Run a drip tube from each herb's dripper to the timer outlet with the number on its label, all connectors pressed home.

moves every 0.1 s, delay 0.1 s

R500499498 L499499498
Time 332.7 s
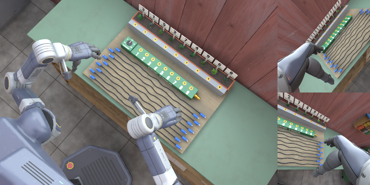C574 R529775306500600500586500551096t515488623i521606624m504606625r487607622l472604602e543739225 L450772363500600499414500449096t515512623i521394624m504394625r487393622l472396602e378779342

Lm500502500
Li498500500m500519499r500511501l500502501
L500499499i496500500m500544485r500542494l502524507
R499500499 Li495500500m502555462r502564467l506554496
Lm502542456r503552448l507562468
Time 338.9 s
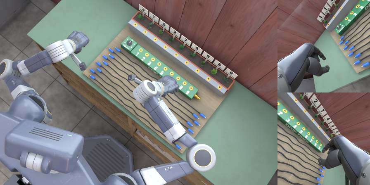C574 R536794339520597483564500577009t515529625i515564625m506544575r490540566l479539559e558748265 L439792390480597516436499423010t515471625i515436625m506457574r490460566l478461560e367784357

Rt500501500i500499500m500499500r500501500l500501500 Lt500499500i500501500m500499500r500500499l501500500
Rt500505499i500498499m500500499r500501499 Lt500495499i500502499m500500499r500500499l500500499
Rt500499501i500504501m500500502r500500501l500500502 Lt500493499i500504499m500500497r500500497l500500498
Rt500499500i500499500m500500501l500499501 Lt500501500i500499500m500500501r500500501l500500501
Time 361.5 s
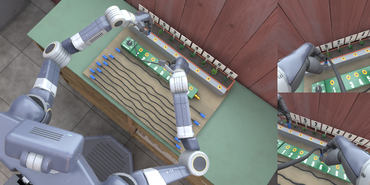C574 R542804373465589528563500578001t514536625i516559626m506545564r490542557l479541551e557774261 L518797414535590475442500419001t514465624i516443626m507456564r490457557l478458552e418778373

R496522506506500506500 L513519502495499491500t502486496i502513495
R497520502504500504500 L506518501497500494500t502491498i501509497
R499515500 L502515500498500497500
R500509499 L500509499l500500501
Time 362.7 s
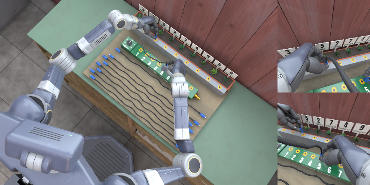C574 R540816377455582536563500578001t514536625i516559626m506545564r490542557l479541551e553784260 L525808415547581466442499418001t515466625i516443626m507456564r490457556l478458551e421786369

hold
hold
R499499499
hold
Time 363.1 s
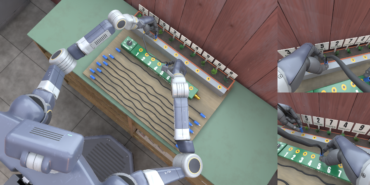C574 R540816377455582536563500578001t514536625i516559626m506545564r490542557l479541551e553784259 L525808415547581466442499418001t515466625i516443626m507456564r490457556l478458551e421786369

hold
hold
hold
hold
R499503499497500499500 L501502499500500504500
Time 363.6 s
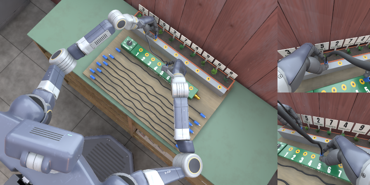C574 R540816377455582536563500578001t514536625i516559626m506545564r490542557l479541551e553784259 L525808415547581466442499418001t515466625i516443626m507456564r490457556l478458551e421786369

R498505500495500498500 L501505499500500507500
R499506500496500499500 L501506500
R499505499 L500505499
R499504498 L499504499
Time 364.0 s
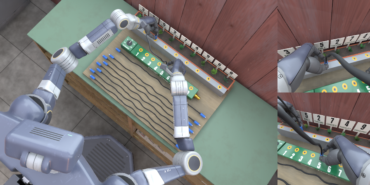C574 R540818377457584532563503578001t514536625i516559626m506545564r490542557l479541551e553783262 L525810416542584466442496418001t515466625i516443626m507456564r490457556l478458551e424783369

R499503498 L498503499501500501500
R500504499 L499503499
R500504499 L499504499500500500500
R500503499t501512496i501488497 Lt502488496i501510497
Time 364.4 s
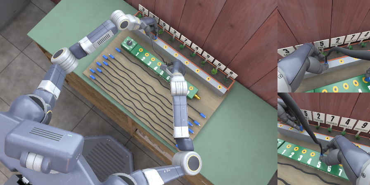C574 R540819377457584532563503578001t514536625i516559626m506545564r490542557l479541551e553784261 L525812416542585467442496418001t515466625i516443626m507456564r490457556l478458551e424784369

Rt501514495i501487496m500500499 Lt501486495i501511496m500499499
Rt502516495i502485495 L500503499t502484495i502513496
Rt502517494i503483494r500501499 Lt501484494i503516494l500500499
Rt502519493i503481493 Lt501483494i503518493
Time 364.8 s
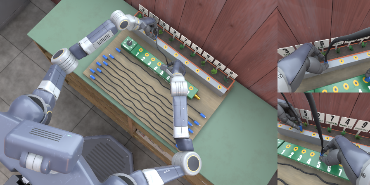C574 R540820377457584532563503578000t514537625i516559627m506545563r490542557l479541551e552784261 L525812416542584466442496418001t516464624i516442626m507455563r490457556l478458551e424784369

Ri503482493
Rt502520492i503480492 Lt501483494i503519493
hold
hold
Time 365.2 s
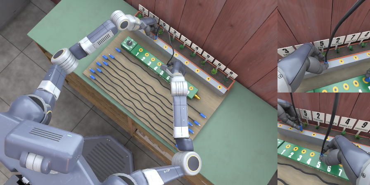C574 R540820377457584532563503578000t514537625i516558626m506545563r490543556l479541551e552784261 L525812416542584466442496418000t516464624i516442626m507455563r490457556l478458551e424784369

hold
hold
hold
hold
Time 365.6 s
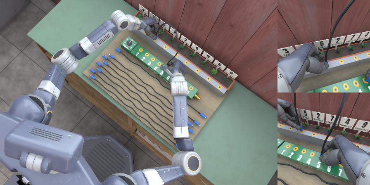C574 R540820377457584532563503578000t514537625i516558626m506545563r490543556l479541551e552784261 L525812416542584466442496418000t516464624i516442626m507455563r490457556l478458551e424784369

hold
R499503499t502523491i504477491 L499504498t501479492i504522491
R499504499t504531486i506470486 L499505499t502472488i506529486
R499506499t504532485i506469485 L499507499t502471487i506530485
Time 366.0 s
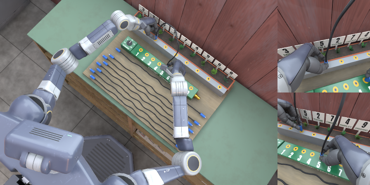C574 R540820377457584532563503578000t514537625i516558626m506545563r490543556l479541551e552784261 L525812416542584466442496418000t516464624i516442626m507455563r490457556l478458551e424784369

R500507499 L499508499
R500508499 L499510499
R500509499 L499511499
L499510499
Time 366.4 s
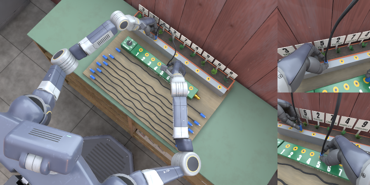C574 R540820377457584533563502578000t514538624i516558626m506545563r490543556l479541551e552785261 L525813416543584467442497418000t516463624i516443626m507455563r490457556l478458551e424785369

hold
R498506500e501498501 L500507498
R498503500 L500504498
R498501499 L500502498
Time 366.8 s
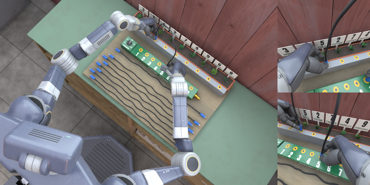C574 R540820377457584533563502578000t514538624i516558626m506545563r490543556l479541551e552785261 L525813416543584467442497418000t516463624i516443626m507455563r490457556l478458551e424785369

R498500499 L500500498
R498499499
hold
hold
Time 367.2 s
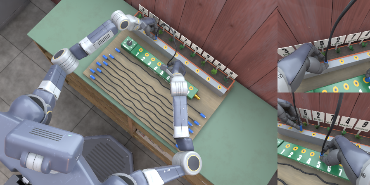C574 R540820377457584532563503578000t513537624i516558626m506545563r490543556l479541551e553784261 L525812416542584466442496418000t516464624i516443626m507455563r490457556l478458551e424785369

Rt504525489i504475489l500501499 Lt501474489i506528487
Rt502512496i502488496l500500499 Lt500488496i502513495
Rt500499500i499500500l500500501 Lt500501500i500499500
Rt500498500i499502500l500499501 Lt500502500i500498500
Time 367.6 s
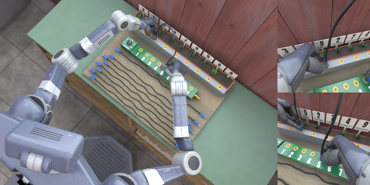C574 R540820377457584532563503578000t513537624i517558627m506545563r490543556l478542551e553784261 L525812416542584466442496418000t516464624i516443626m507455563r490457556l478458551e424785369

R500500499t500497500i499502500 Lt500503500i500497500
Rt500497500i499503500 Lt500503500i500497500
Rt501496500i499503499m500500502r500499502l501499502
Rt502498500i500501499m500499506r500498506l501498503 Lm500500501
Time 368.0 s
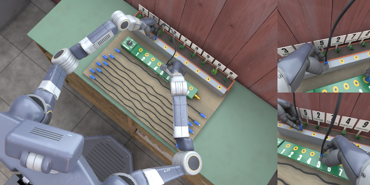C574 R540820377457584532563503578004t513534625i516561627m506545563r490543556l478541552e553784261 L525813416542584466442496418005t515467624i516439626m507455563r490457556l478458551e424785369

Rm500499504r500499504l501499505 Lm500500503r500501502l500501501
Ri500499500m500499507r500497504 Li500500499m500502506r500502506l501502505
Rr500498504l500500502 Li500501499m500501504r500501505l501502504
R498495499504500497500m500500505l500500502 L499494497504500498500m499501506r500501503l501502506
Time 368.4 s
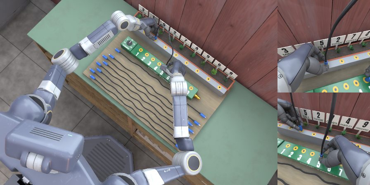C574 R540820377457584532563503578006t514532625i516562626m507544568r490541561l479540556e553784261 L525813416542584466442496418007t516468624i516438626m507455566r490458558l478459552e424785369

R497489499508500493500 L498488495508500494500m499500505r500502503e487507499
R497489498507500494500m500500502r500500502l500500502 L498489495507500494500t500499500m499500505r500502504l500500504
R497494499 Lm500500502r500501503l500500502
Rr500501501 L500499498501500500500m500500502r500500502
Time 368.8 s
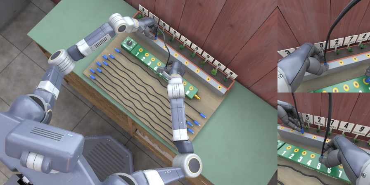C574 R539817377462584538563493578006t514532625i515562626m507544573r490539565l478540558e553785259 L525809415547584473443506418006t516468624i516438625m506456572r490461563l478461558e419787368

Rl500500501 Lr500499501
L500500499t499500500r500499501
hold
L499499499
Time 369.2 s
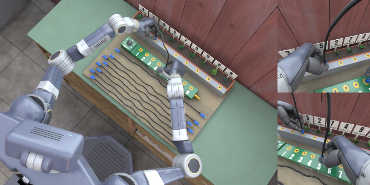C574 R539817378462584539563492577006t514532625i515562626m507544574r490540566l478539559e553785259 L525809415547584474443507418005t516467624i516438625m506456574r490460565l478461559e419787368

R500499498501500499500 L500499501501500499500
R501500499t501506500i501493500 Lt500495500i500504500
L500500500501500499500
Ri501493500 Lt500495500i500504500
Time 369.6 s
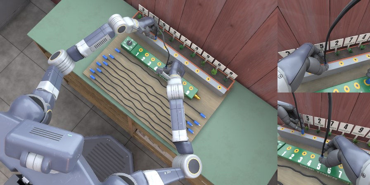C574 R540817377463584539563491577004t515533625i515561626m507544574r490540566l478539560e553786258 L526809415547584475443508419004t515467624i516439625m506456574r490460566l478461559e419787368

Rt500501499i501494499 Lt500501500i500505500
Rt500505498i501493497m500500499l501500499 Lt500501500
Rt500508498i501491497m500500497r500500497l501500497 Lt500495499i500503499
Ri501492497 Lt501491498i501505498m500500497r500500497l501499498
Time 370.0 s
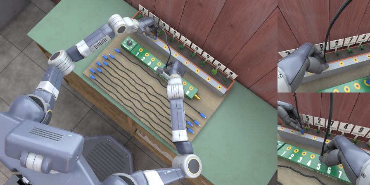C574 R540817377463584539563491577000t515535624i516554626m507544574r490540566l478539559e553786259 L526809416548584475443509419000t515465625i516444626m506456574r490460566l478461559e419788368

Rt501509498m500500497r500500497
Rm500500497r500500497l500500498 Lt500493498m500500497r500500497l501500497
R500500500i502491497m500500497l500500498 L499500498m500500497r500500497l500500498
R500501500m500500497r500500497l500500498 L498501497m500500497l500500498
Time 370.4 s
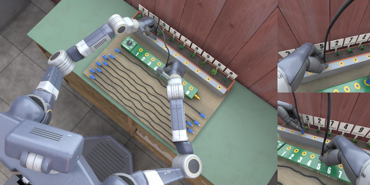C574 R540817377463584539563491577000t515537625i516555626m507544570r491540562l479540556e553786259 L526809416548584475443509419000t515462625i516444626m506456571r490460563l479460557e419788368

R500503499t501509497m500500497l500501498 L498503497i501506498m500500497l500499498
R500505499i501490497m500500497r499501498l500501498 L499505498t500493498m500500497r499499498
R500506499t500510497i501489496m500500497r499501498l500501498 L500507499t500492498i501507498m500500497l500499498
R500507499t500511497i501488496l500501498 L500509499t500491497i501508497m500500497r500499498
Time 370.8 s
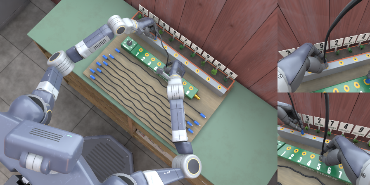C574 R540817378463584540563491577000t516537624i517555626m507544566r490540559l479540554e553786259 L525810415548584475443509419000t516462624i516444625m506456568r490460560l479460555e419789368

R501507500t500512496i502486495m500501498r500501498 Lt500490497i501510497m500500497r500499498l500499498
R501507500 Lt500489496i502511496r500499498l500499498
Rr500501499l500501499 Lt500489496i502512496m500499498r500499498
Rr500501499
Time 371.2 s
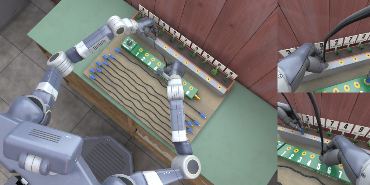C574 R540817377463584540563490577000t516537624i516554626m507545564r490542557l478541552e553786259 L525810415549584476443510419000t516461624i516444626m506456564r490458558l478458552e419789368

Rm500500499 Lr500499499l500500499
L500508499m500500499
R501508499 L499509498
R501512499 L499512499
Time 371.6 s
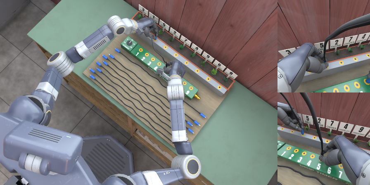C574 R540817378463584540563490577000t516537624i516554626m507545563r490542556l478542551e553786259 L525810415549584476443510419000t517461624i516444626m506455563r490457556l478458551e419789368

R501515499 L500517500
R502519500 L500521500
R502521501 L500524500
R502519500t499510497i502488496r500501500 L500524500
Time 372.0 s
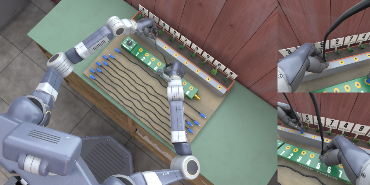C574 R540819377463583541563490577000t517538624i516554626m507545563r490542556l478542551e552787258 L525811415550583476443511419000t518460624i516443626m506455563r490457556l478458551e419790367

Rt498508498i502491497m500500502r500500501l501499501e499502500 L500520500
hold
Ri501491497m500499503r500499502l501499502
hold
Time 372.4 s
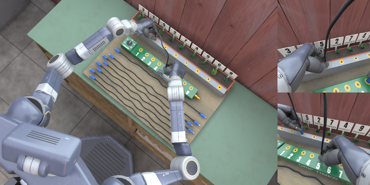C574 R540819377463583542562489577000t519537624i517554626m507545564r490542557l478542552e552787258 L525812415551583476443511419000t519460624i517443626m506455563r490457556l478458551e419790367

hold
hold
hold
hold
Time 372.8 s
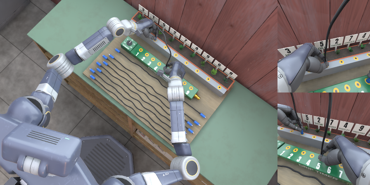C574 R540819377463583542562489577000t519537624i517555626m507544566r490542558l479541553e552787258 L525812415551583476443511419000t519460624i517443626m506455563r490457556l478458551e419790367

R501516500m500500501r500500501l501499501 L500518501i501511496
R501514501t497504499i500495498m500500503r500500502l501499502 L500516501t497494498i501507497m500500502r500501502l500501501
R500511501t496499500i499501499m500500506r500498503l501498503 L501512500t496502500i499500499m500501507r500501504l501502505
R499507500t497496500i499506499m499500506r500497504l501498503 L501508500t496506501i499496500m500503508r500501505l501501505
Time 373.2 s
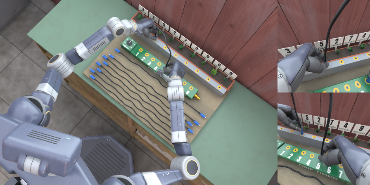C574 R540819377463583541563490577000t519537625i517555626m507544568r490541560l479540554e552787258 L525812415550583476443511419000t519461624i517443625m506455564r490458557l478459552e419790367

R499502500t496495500i499506499m499500506r500498504l500498503 L501503500t496507500i499496500m500501508r500501504l501501504
R500497500t496495500i499506500m500500502r500500502l500500502 L500499499t495507501i499496501m500500505
R502488497t497498499m500500501r500500502l500500501 L497489500t497503500m500499503r500500502l500500502
R504481491t498500499i500501500r500501501l500500501 L492482501i499500500r500500502l500500502e496490506
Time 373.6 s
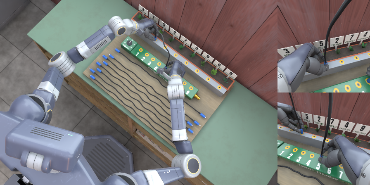C574 R540819378463584539563492578007t515531625i516561625m506544574r490539564l479538558e552787259 L525812415548584475443508419006t515469625i515438626m506457573r490459562l479460556e419790367

R508474486500500499500t500501500i500499500r500500502l500500501e509486493 L488475502501500501500t500499500i500501500m500500501
R512468484499500498500r500501501e511482491 L484470505t501500500i500499500r500500502l500500501
R516462482498500498500l500501501e512478491 L480464509502501502500l500500501
R517458480497500498500t501501500e512475490 L477460511503501502500r500500502
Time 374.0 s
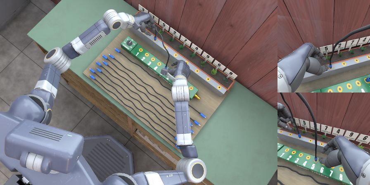C574 R545806372465585539563491577005t514532624i516561625m506544574r491540566l479538559e556781255 L519801418547585476443509419006t514469625i515438626m506457574r490459564l478460558e416785370

R518456479497500497500e511473491 L476457511504501504500r500501501
R518455479496500496500e509473493 L476456510505502505500r500501501l501501501
R517455479495500494500e508469495 L477457510508503507500
R517457480493500492500e507463497 L478458510510504509500
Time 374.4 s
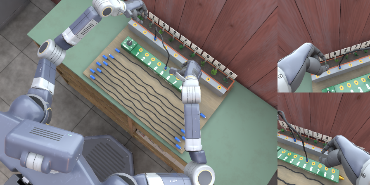C574 R553787363470589534563492578005t515533624i516561625m506544574r491540566l479539559e561770250 L509782423541590482440511421007t515469625i515437626m506457574r490460566l479461559e411775374

R516457481491501490500 L479459508511504511500
R516457482489501489500 L479460507512504511500
R515460481488501487500 L479465502513504512500
R515463479488500486500 L479472494513504512500
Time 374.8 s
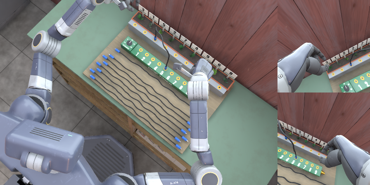C574 R562768354485597521562493578005t515533624i516561625m506544574r491540566l479539559e563753250 L499764428525597496433514427007t515469625i515437626m506457574r490460566l479461560e410761377

R517471474488500487500e497467496 L480482483513504512500
R518482471488501487500e497472492 L481493474513504512500
R518498469488501486500 L483507469513505512500
R517512469488501486500e502501489 L486519468513505511500e481506499
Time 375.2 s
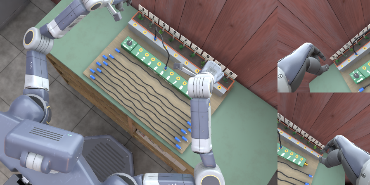C574 R570758342506600502562495579005t515533624i516561625m506544574r491540566l479539559e562738248 L490758420507599516426515434007t515469625i515437626m506457574r490460566l479461560e404754378

R514526473488501487500e504513492 L489530471512504511500e483509498
R512536478488501487500 L491538475512504512500e486513497
R510541481488501486500 L492542478512504512500e490514497
R508544483488500486500 L493543479512504512500e493513498
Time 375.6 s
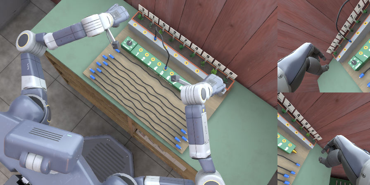C574 R577770331526595484562496578005t515533624i516561625m506544574r491540566l479539559e563740243 L484772409491593535419514443007t515469625i515437626m506457574r490460566l479461560e396758376

R506546486488500487500 L493544482512504512500e495513498
R504547489488501487500 L495545485513504512500
R501549492488501486500 L496546488513505512500
R500550494488501487500e498515522 L497548489512505511500
